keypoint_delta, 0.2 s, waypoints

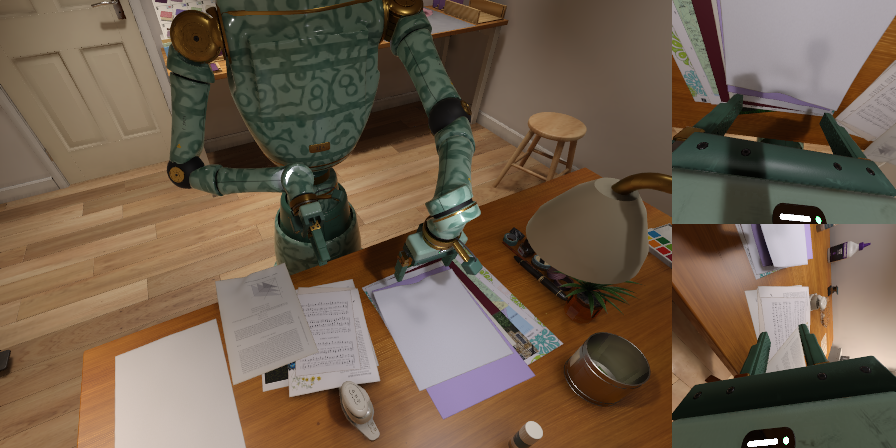R -47 622 535, 32 50 -81, 18 -87 -47, 41. L 174 610 492, -7 98 17, -94 -1 -35, 109. Base. Camera 695, -2 69 72, 100 3 0

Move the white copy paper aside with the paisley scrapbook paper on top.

R594504520504501501504501501 L499500500 B500500500
